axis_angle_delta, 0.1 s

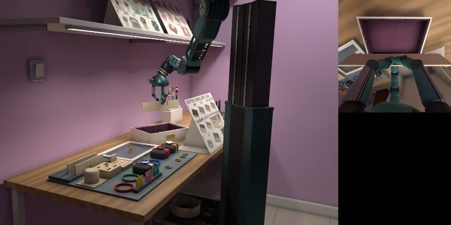R 124 -504 219, -2 6 -100, -98 19 3, 0, tips 0 -6 152, 6 3 151, -10 6 152. Base. Camera 783 1263 489, -37 -91 -17, -93 37 2

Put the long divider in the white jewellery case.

position: 0.0 0.0 -2.4; gripper: 0.7; thumb: 0.0 1.5 -0.9; index: -1.8 -1.0 -1.4; middle: 2.1 -1.2 -1.4
base: 0.0 0.0 0.0
